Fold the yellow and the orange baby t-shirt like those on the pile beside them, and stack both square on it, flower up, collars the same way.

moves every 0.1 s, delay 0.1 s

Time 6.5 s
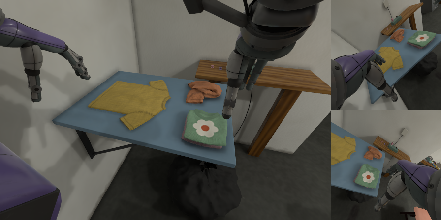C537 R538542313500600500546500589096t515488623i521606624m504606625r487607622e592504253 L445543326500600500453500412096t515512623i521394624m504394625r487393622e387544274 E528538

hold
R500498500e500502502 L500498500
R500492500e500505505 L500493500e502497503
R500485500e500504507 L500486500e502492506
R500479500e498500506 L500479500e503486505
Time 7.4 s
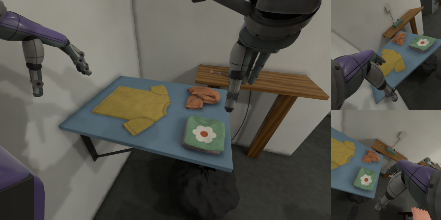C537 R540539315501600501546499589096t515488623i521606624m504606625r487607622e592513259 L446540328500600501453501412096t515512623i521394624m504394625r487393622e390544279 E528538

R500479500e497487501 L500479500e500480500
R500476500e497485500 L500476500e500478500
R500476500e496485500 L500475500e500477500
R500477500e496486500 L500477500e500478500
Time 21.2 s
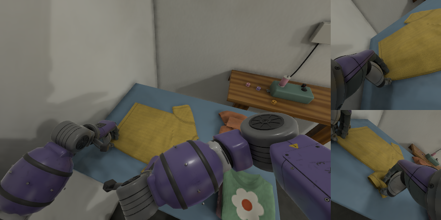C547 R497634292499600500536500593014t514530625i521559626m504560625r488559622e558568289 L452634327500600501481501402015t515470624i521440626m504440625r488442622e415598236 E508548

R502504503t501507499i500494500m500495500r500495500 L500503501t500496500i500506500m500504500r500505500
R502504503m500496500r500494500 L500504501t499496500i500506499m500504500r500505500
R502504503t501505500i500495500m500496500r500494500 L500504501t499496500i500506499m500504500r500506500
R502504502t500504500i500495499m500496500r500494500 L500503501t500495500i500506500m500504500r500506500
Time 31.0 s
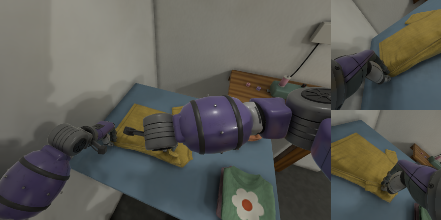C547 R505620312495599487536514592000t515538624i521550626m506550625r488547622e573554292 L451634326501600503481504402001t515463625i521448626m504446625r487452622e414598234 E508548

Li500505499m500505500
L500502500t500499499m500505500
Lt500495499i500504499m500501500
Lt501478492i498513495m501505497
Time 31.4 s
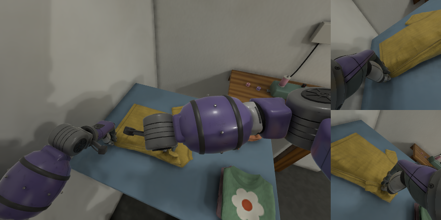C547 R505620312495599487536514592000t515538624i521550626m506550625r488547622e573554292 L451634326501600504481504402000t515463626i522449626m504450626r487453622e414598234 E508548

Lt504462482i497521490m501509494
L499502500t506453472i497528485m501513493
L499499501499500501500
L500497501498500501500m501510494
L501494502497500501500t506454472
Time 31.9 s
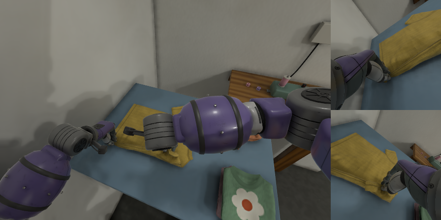C547 R505620312495599487536514592000t515538624i521550626m506550625r488547622e573554292 L451634326500600503481503402000t516461625i521448626m507452625r487453622e414598235 E508548

L501492503497500500500
L501491504497500500500t506454472m500510494
R500500501 L502492504496500501500
R501500504499500500500 L503492505495501501500
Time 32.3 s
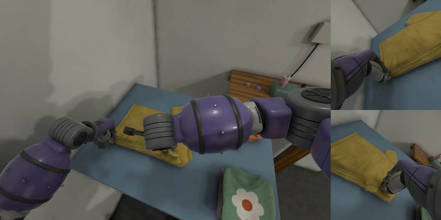C547 R505619312495599487536514592000t515538624i521550626m506550625r488547622e573554292 L451631327500600498481498402000t516461625i521448626m505453624r487453622e414597240 E508548

R503500508498500501500 L503492506495501501500
R505501511498500501500 L503493508495501501500
R505501512498500501500 L504493509494500501500
R505502513497500501500 L504494510494500501500
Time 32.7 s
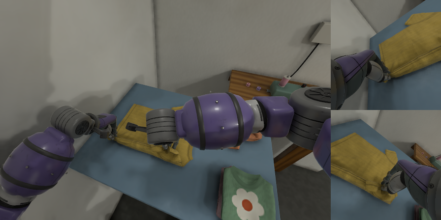C547 R507620316494599485535516592000t515538624i521550626m506550625r488547622e575553291 L453628330498600491480491402000t516461625i521448626m505453624r487453622e415596248 E508548

R506503515497500501500 L504495511494501501500
R506505516497500502500 L505498511494501501500
R506506516497500502500e503498499 L505500512494500501500
R507506516497500501500 L505502512495500501500
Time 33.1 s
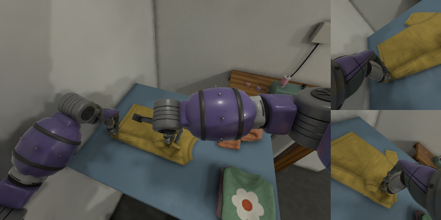C547 R509621322492598480535521591000t515538624i521550626m506550625r488547622e576553291 L454626334497598482480482404000t516461625i521448626m505453624r487453622e418595257 E508548

R507506516496500501500 L505503512495500502500
R506508515496500502500 L505505511495500502500
R505508514496500502500 L504505511495500501500
R505509512497500502500 L504505510496500501500
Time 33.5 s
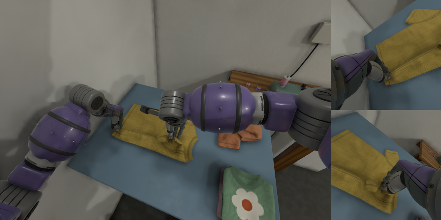C547 R511624328490596475534527590000t515538624i521550626m506550625r488547622e576554291 L456628339494597475480474405000t516461625i521448626m505453624r487453622e422594265 E508548

R504510511497500501500 L503505508496500501500
R505511510497500501500 L503505506496500501500
R504510509497500501500 L502505506497500500500
R503509508498500501500 L502506505497500500500
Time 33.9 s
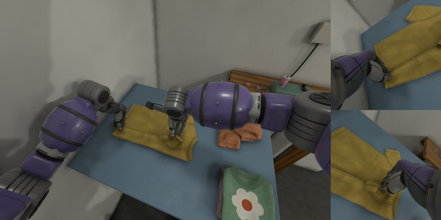C547 R513628332489595470534532588000t515538624i521550626m506550625r488547622e575556290 L458630342493595469481468407000t516461625i521448626m505453624r487453622e425593269 E508548

R502508506499500501500 L501505504
L501503502
R500501501
hold
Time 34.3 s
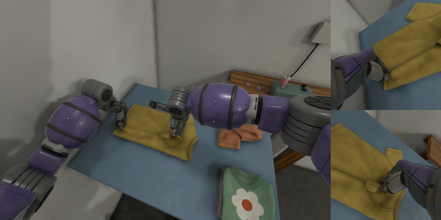C547 R514631334488594469533534588000t515538624i521550626m506550625r488547622e575557290 L458631343493594467481466408000t516461625i521448626m505453624r487453622e426593270 E508548

hold
R501500502t506543475i497475486 L500500502t506455473
R501500503t504530485i498485492m498495496r499506501 L501499503t503468483i498518491m499501497r500494501
R501499504t501503497i499507499m499512500r499514501 L501499504t500496496i500495499m499486501r499485501
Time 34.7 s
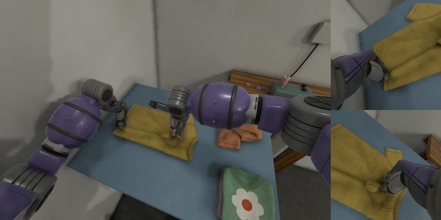C547 R514631335488594469533534588000t515538624i522551626m506551625r487548622e575557290 L458631344493594467481466408000t516460625i522447626m505452624r487452622e427593271 E508548

R502499504501500499500t500483500i499521501m498517500r500523501 L501499504501500500500t499517499i499481499m499477502r499477501
R502499505t500479501i499522500m499522501r500521499 L501499504t499523500i499480499m500480501r500483500
R502500504t500479502i500518500m499516501r501513499 L501499503501500500500t500524501i499482499m500485501r501491499
R501500504501500500500t500491500i500507499m500508500r501506499 L501499503501500500500t500510500i500493499r501494499
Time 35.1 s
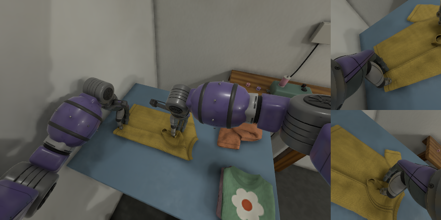C547 R515631337489595470534532588036t515521625i521573626m504572625r487572622e574556290 L459631345493595468480467408035t515478624i521427625m504429625r487430622e427593272 E508548

R502500504t500498500i500501500 L501499503501500500500t500502500i500499500m500497500
R502499505t500501500m500499500 L501499504501500500500
R502499505501500500500 L501499504501500500500
R502499507502500499500e498496502 L502498506502500499500
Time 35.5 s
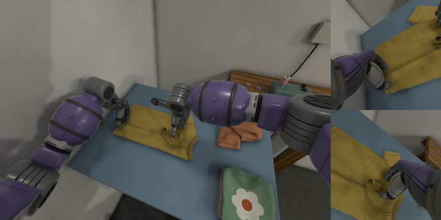C547 R515630339488595471534531589039t515520625i521574626m504574625r488574622e574556290 L459631347493595469480469407039t515481624i521426625m504426625r487426622e428592273 E508548

R504499509502500499500e498495503 L503498508503500499500
R505497512503500499500 L504497510503500499500
R506497514503500499500 L504496512503500499500
R506495517504500498500 L505493514504500499500
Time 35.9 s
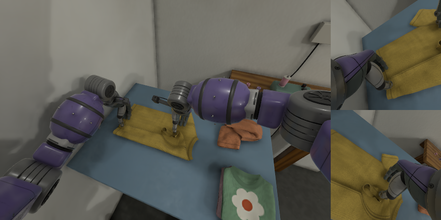C547 R517629344490596474534528590039t515520625i521574626m504574625r488574622e573554291 L460629351495596473480473406039t515481624i521426625m504426625r487426622e429592274 E508548

R506494517505500498500 L506493514505500499500
R506493517505500498500 L506492514506499499500
R506492517505500498500 L505492513505499499500
R505491516505500498500 L505492512505499499500
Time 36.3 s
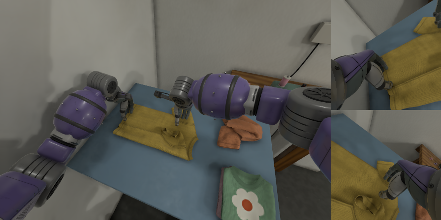C547 R520626351493598481535520591039t515520625i521574626m504574625r488574622e572553292 L463626357496598480481480404039t515481624i521426625m504426625r487426622e431591277 E508548

R505491514505500498500 L504492511505500499500
R504492511504500499500 L504492509504500500500
R503493509503500499500 L503493507503499500500
R501496505 L502496504
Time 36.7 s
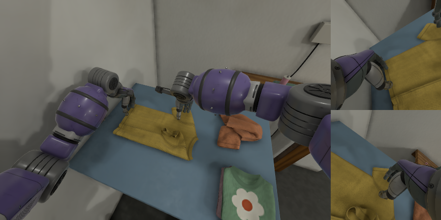C547 R522623356495599486535514592039t515520625i521574626m504574625r488574622e572552292 L464623361497599486481485403039t515481624i521426625m504426625r487426622e432590278 E508548

hold
R500500500
hold
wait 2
R498500496 L500501501
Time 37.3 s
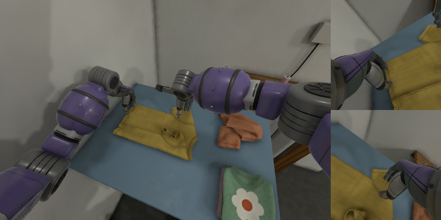C547 R522623357495599487535514593039t515520625i521574626m504574625r488574622e572551293 L465622361497599486481486403039t515481624i521426625m504426625r487426622e432590279 E508548

R496500493
R494499491501500500500e502497500 L501500501501500500500
R494499489e502497500 L501500501
R494499488e502498500 L501500502
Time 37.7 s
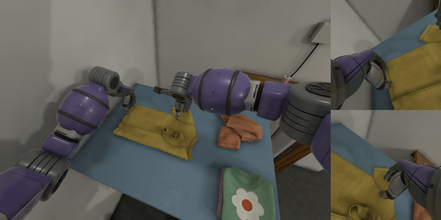C547 R520622353495599488535513593039t515520625i521574626m504574625r488574622e573551293 L465623362497599487481487403039t515481624i521426625m504426625r487426622e433590279 E508548

R493500488 L501501502
R492500487501500499500 L501501502501500499500
R492500486 L501500502
R491500484 L501500502
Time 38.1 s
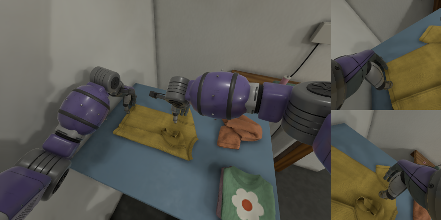C547 R517622348496599489535512593039t515520625i521574626m504574625r488574622e573551292 L465623363498599488481488403039t515481624i521426625m504426625r487426622e433590279 E508548

R492500484 L501500502501500500500
R491500483500500500500 L501501502
R491500483501500500500 L501501502501500500500
R490500482 L501500503
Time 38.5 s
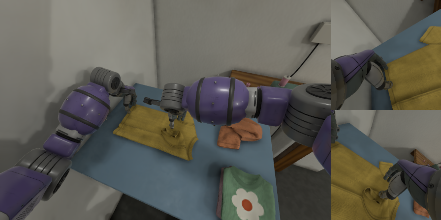C547 R513622341496599490535511593039t515520625i521574626m504574625r488574622e573552292 L466623364498599489481489402039t515481624i521426625m504426625r487426622e433590279 E508548

R490500481e497499501 L501500503501500500500
R489500478 L502501503
R487501477 L502501502501500500500
R487503475 L501501503502500500500
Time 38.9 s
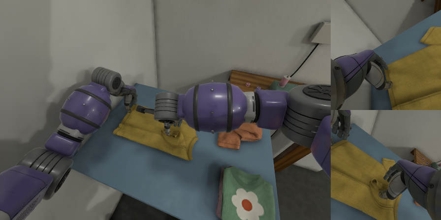C547 R508623332496599490535511593039t515520625i521574626m504574625r488574622e572553292 L466623365498599490481490402039t515481624i521426625m504426625r487426622e434590279 E508548

R488504476 L501501503
R490506480500500500500 L501501503
R493508486 L502500503501500499500
R496513492e494506500 L502500503
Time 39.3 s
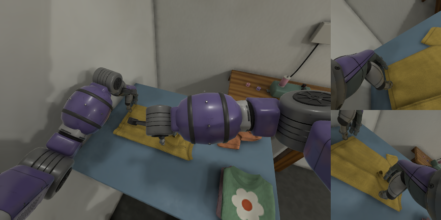C547 R504625324496599490535510593039t515520625i521574626m504574625r488574622e570556292 L467624366498600492481492402039t515481624i521426625m504426625r487426622e435590280 E508548

R498518498e495507499 L501501503501500500500
R503515509e498505499 L501501503502500500500
R508510519e501501499 L501501503
R511505524e502498500 L502501503
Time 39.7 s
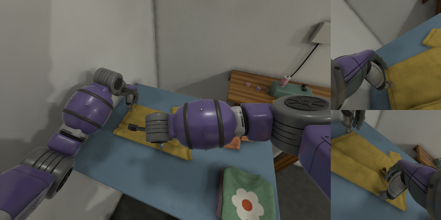C547 R505631327496599490535511593039t515520625i521574626m504574625r488574622e569558291 L467624368499600494481494402039t515481624i521426625m504426625r487426622e435590280 E508548

R511502524 L502500503501500500500
R510501523 L501501503
R510501522 L501501503501500500500
R510500521 L501501503501500500500
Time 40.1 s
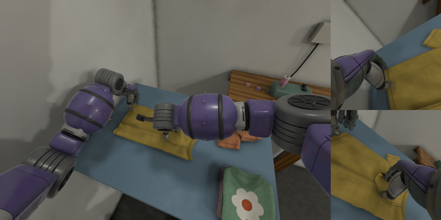C547 R509632336496599490535511593039t515520625i521574626m504573625r488574622e570557291 L468624369499600495481495402039t515481624i521426625m504426625r487426622e436590280 E508548

R511500520 L502501503502500499500
R511499520
R511498518501500499500e500495502 L501500502501500500500
R510494517502500499500e501492503 L501501503
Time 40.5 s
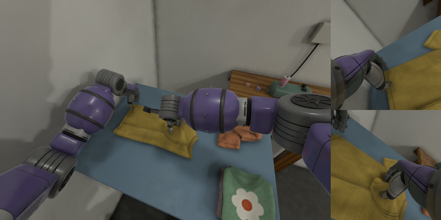C547 R514631345496599490536510593039t515520625i521574626m504573625r488574622e570556292 L468624370500600497481497402039t515481624i521426625m504426625r487426622e436590280 E508548

R508491516503500499500 L501501503501500500500
R508491516 L501500502
R508493514502500499500 L501500502
R508495514503500499500 L502500503501500500500
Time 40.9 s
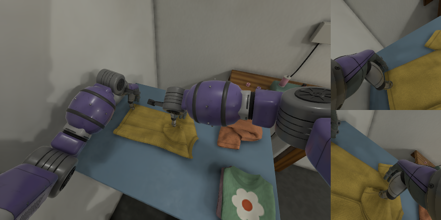C547 R517628351498600493536507593039t515520625i521574626m504573625r488574622e571554292 L469625371499600498481498402039t515481624i521426625m504426625r487426622e437590281 E508548

R507497514503500499500
R507498514502500499500 L501500502
R506498513502500499500 L500501502501500499500
R506499512503500499500 L501501502
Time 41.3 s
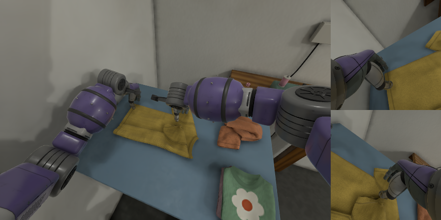C547 R520627357499600497536503593039t515520625i521574626m504573625r488574622e570553292 L469625372500600499481499402039t515481624i521426625m504426625r487426622e437590281 E508548

R505499511
R505500510502500500500 L501500501
R504500509 L500500501
R502500505501500499500 L500500501
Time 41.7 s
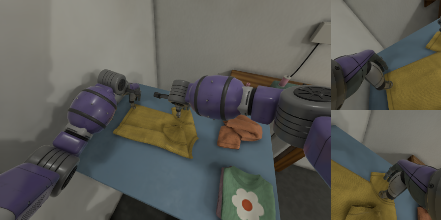C547 R522626361499600499536501593039t515520625i521574626m504573625r488574622e570554292 L470625373500600499481499402039t515481624i521426625m504426625r487426622e437590281 E508548

L500500501501500500500
R500500500 L500500500
hold
hold
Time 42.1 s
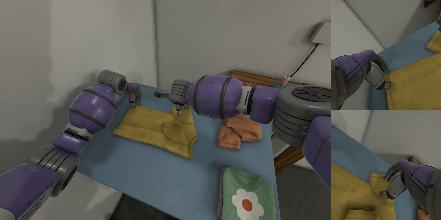C547 R523626362500600500536500593039t515520625i521574626m504573625r488574622e569554293 L470625373500600500481500402039t515481624i521426625m504426625r487426622e437590281 E508548

hold
R499500495499500501500 L500500496499500500500
R497499491e503496500 L499500492498500501500
R496498488498500501500 L499499488498500501500
R494497486498500501500 L499499486497500501500
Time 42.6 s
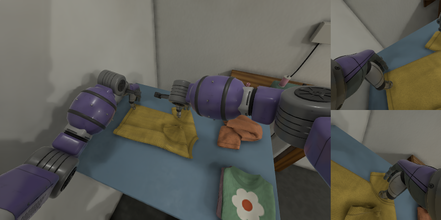C547 R522626359499600499536501593039t515520625i521574626m504573625r488574622e570553293 L469625371499600499481499402039t515481624i521426625m504426625r487426622e436591280 E508548

R494498483497500501500 L499501484497500500500
R494498482497500501500 L499499483497500500500
R494498481497500501500 L499499481496500501500
R493498479496500501500 L498499480496500501500
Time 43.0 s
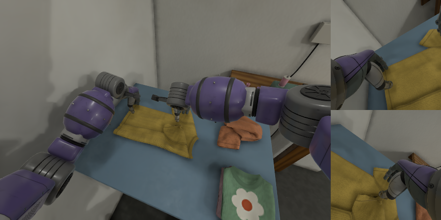C547 R519626352498600495536505593039t515520625i521574626m504573625r488574622e573553292 L469625364499600495481495402039t515481624i521426625m504426625r487426622e434593276 E508548

R492499477496500501500e504498500 L498501479496500501500
R491499476496500502500e504498500 L498501478496500501500
R492499476496500502500e504499499 L498500477495500501500
R492500476496500501500 L498499477496500500500
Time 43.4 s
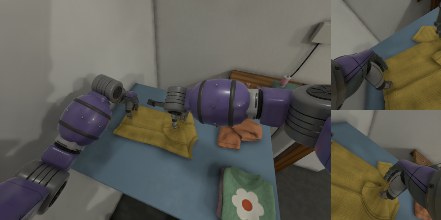C547 R516625342496599490536511593039t515520625i521574626m504573625r488574622e575552291 L468625354498599489481489402039t515481624i521426625m504426625r487426622e431594272 E508548

R491501474496500501500 L498501476497500500500
R490501473 L498502475498500500500
R491501474 L497502476498500501500
R492503476498500500500 L497502478498500501500
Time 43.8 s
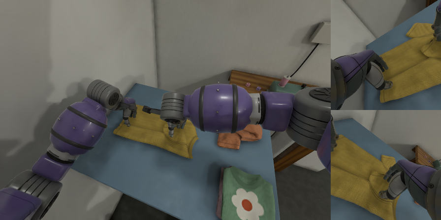C547 R512625332494599486535515592039t515520625i521574626m504573625r488574622e576554291 L468625344497599486482485403039t515481624i521426625m504426625r487426622e428597265 E508548

R493504479e499502500 L498503481498500500500
R494504484498500501500 L499504486498500500500
R496506489 L499507490
R498509493 L500510493
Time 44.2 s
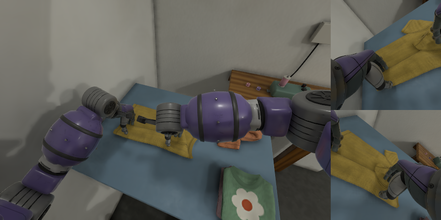C547 R510626323494599484535517592039t515520625i521574626m504573625r488574622e575555291 L467626337497599483482483403039t515481624i521426625m504426625r487426622e426598261 E508548

R499512496 L500512496
R499512497 L500512497
R498509496 L499508497
R498503496 L499503497
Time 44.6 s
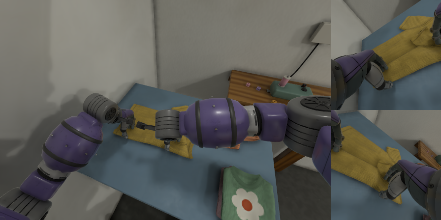C547 R509631321494598484535518592039t515520625i521574626m504573625r488574622e574558290 L467631335497598483482482403039t515481624i521426625m504426625r487426622e426599258 E508548

R498500495 L498500497
R497500493 L498500496
R497500492 L498500495
R497500491 L498500495
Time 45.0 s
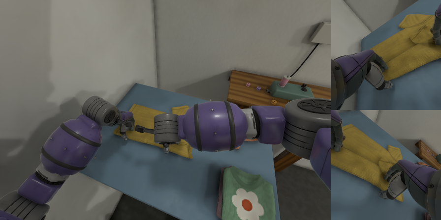C547 R508631319494598484535517592039t515520625i521574626m504573625r488574622e574559290 L466631333497598483482483403039t515481624i521426625m504426625r487426622e425599257 E508548

R497500491 L498500495
R497500492 L499500496
R497500494e497498502 L499500496
R498500495 L499500497
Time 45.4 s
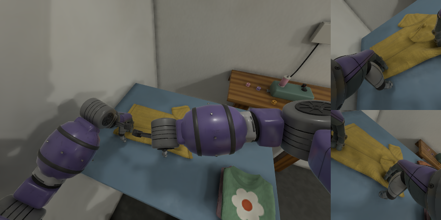C547 R507631316494598484535518592039t515520625i521574626m504573625r488574622e573559290 L465631332497598483482483403039t515481624i521426625m504426625r487426622e424599255 E508548

hold
hold
hold
R500498501 L500498501
R500496503 L501496501
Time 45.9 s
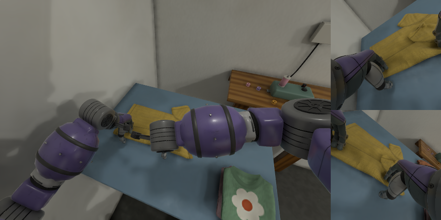C547 R506631315494598484535518592039t515520625i521574626m504573625r488574622e573559290 L465631331497598483482483403039t515481624i521426625m504426625r487426622e423599255 E508548

R501494504 L502494502
R501494505 L503494503
R501495507 L504495504
R501496508 L505496504
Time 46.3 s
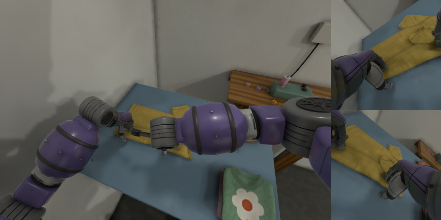C547 R507629316494598484535518592039t515520625i521574626m504573625r488574622e573557290 L466629332497598483482483403039t515481624i521426625m504426625r487426622e424599257 E508548

R501498509 L505498504
R501499510 L506500505
R500501511 L507502505
R500502511 L508502505
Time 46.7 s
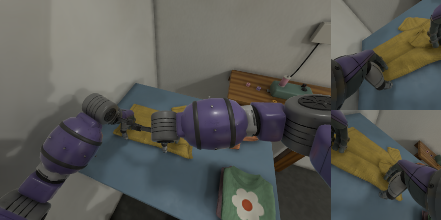C547 R507628320494598484535518592039t515520625i521574626m504573625r488574622e573557291 L468628334496598483482482403039t515481624i521426625m504426625r487426622e426599259 E508548

R500503508 L506503503
R500504505 L504504501
R499506502 L502505500
R499508501 L501506499
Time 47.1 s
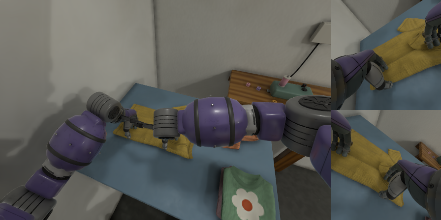C547 R507629323492598485534517593039t515520625i521574626m504573625r488574622e574558290 L470630335498598482481481404039t515481624i521426625m504426625r487426622e428599260 E508548

R500508500 L501506499
R500507500 L501505499
R499505498 L500503498
R498503496 L500501496
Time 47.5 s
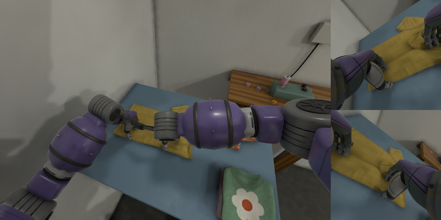C547 R507632323491598485534517593039t515520625i521574626m504573625r488574622e573559290 L470632335498598482481482404039t515481624i521426625m504426625r487426622e428600259 E508548

R497501493e492498503 L499500494
R497501492 L499500494
R497501493 L498500494
R497501494 L499500495
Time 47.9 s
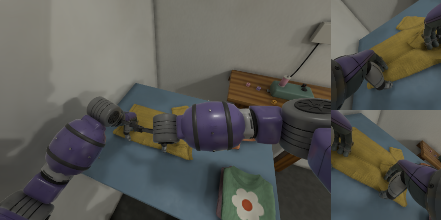C547 R506632321491598485534517592039t515520625i521574626m504573625r488574622e573559290 L469632333498598482481482403039t515481624i521426625m504426625r487426622e426600257 E508548

R498500496
hold
R499501499
hold
L500500499
R499501497 L499500499
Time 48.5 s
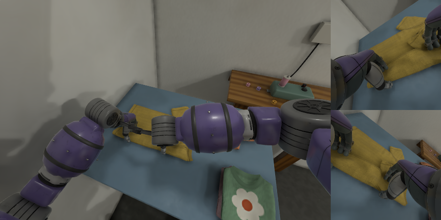C547 R506632320491598484534518592039t515520625i521574626m504573625r488574622e573559290 L469632332498598482481482403039t515481624i521426625m504426625r487426622e426600257 E508548

R499500495 L498500498
R498500494 L497500498
R499500494 L497500498
R499500494 L496500498
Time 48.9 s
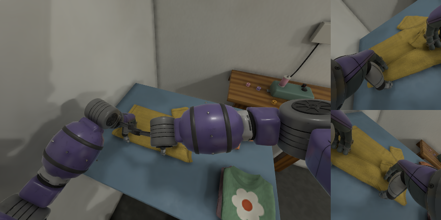C547 R505632318493598484535517592039t515520625i521574626m504573625r488574622e572559290 L468632332497598483481482403039t515481624i521426625m504426625r487426622e425600256 E508548

R500499495 L496499498
R502494496 L496495499
R504488497501500499500 L495490501501500500500
R505485499 L494487503
